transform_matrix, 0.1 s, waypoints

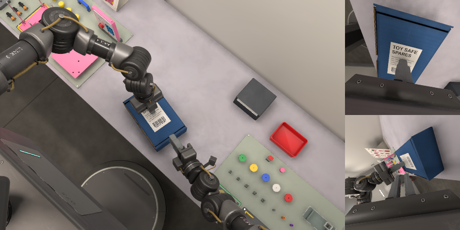R 410 -80 154, 29 88 -38, -33 -29 -90, 12. L 453 63 96, -5 -20 -98, 97 -25 0, 0. Base. Camera 262 -212 1222, 20 17 -97, 64 -77 -1
right matrix: 0.898 -0.328 0.293 0.410 -0.390 -0.286 0.875 -0.080 -0.203 -0.901 -0.384 0.154; gripper: 0.012
left matrix: 0.242 0.969 -0.049 0.453 0.948 -0.247 -0.202 0.063 -0.208 0.002 -0.978 0.096; gripper: 0.000
base: 0.000 0.000 0.000

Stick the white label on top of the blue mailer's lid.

right matrix: 0.797 -0.515 0.314 0.376 -0.489 -0.247 0.836 -0.136 -0.353 -0.821 -0.449 0.204
left matrix: 0.240 0.970 -0.048 0.450 0.948 -0.245 -0.205 0.050 -0.211 0.004 -0.978 0.086
